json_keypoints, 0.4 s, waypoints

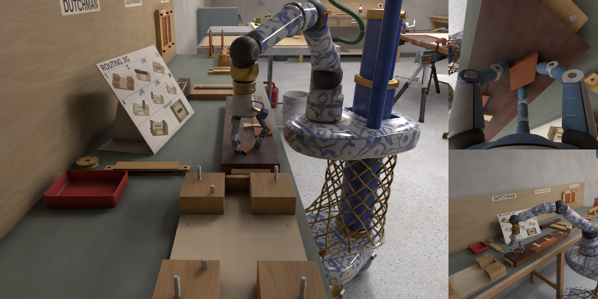R 516 331 59, -1 -1 -100, 95 -30 -1, 50, tips 0 -35 147, 29 16 146, -28 15 146. Base. Camera 839 1202 444, -27 -88 -40, -96 29 -1
{"arm": {"points": [518.2, 332.5, 178.8, 482.9, 342.0, 59.2, 550.0, 320.7, 58.4], "thumb": [0.0, -35.4, 146.7], "index": [28.7, 16.2, 145.9], "middle": [-27.5, 14.6, 146.0]}, "base": [0.0, 0.0, 0.000]}

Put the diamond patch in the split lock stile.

{"arm": {"points": [518.2, 332.8, 189.0, 481.2, 342.8, 69.4, 551.8, 320.3, 68.7], "thumb": [0.0, -37.2, 146.7], "index": [31.5, 17.4, 145.9], "middle": [-30.2, 16.1, 146.0]}, "base": [0.0, -0.1, 0.000]}
